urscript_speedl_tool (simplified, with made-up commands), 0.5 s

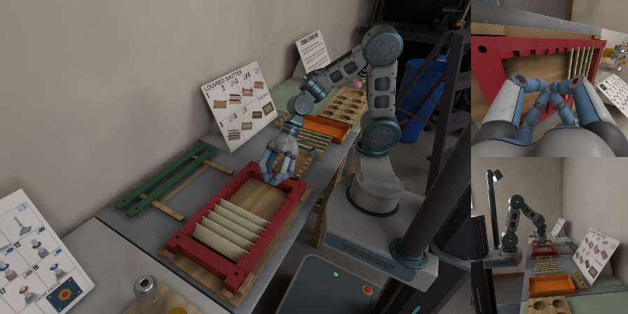R 119 602 698, -35 79 -51, -89 -44 -7, 11, tips 0 -17 154, 12 0 153, 0 13 153, -12 0 153. Base. Camera 696, 0 59 81, 100 -1 0

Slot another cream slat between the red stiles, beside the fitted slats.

speedl(in_tool([-0.127, -0.130, -0.136, 0.34, -0.32, -0.02]), a=5)
rq_move(217)
set_thumb([0.000, -0.010, 0.007])
set_index([0.023, 0.000, 0.011])
set_middle([0.000, 0.020, 0.010])
set_ring([-0.021, 0.000, 0.010])
set_base([0.000, 0.000, 0.000])
